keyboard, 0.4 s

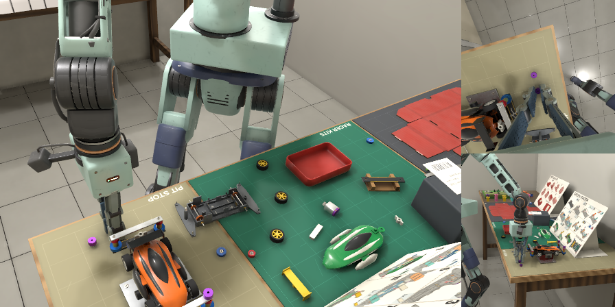R -165 552 451, 0 100 -1, -54 0 84, 13. Base. Camera 576, 4 64 77, 100 -6 0

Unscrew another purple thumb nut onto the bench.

> z11
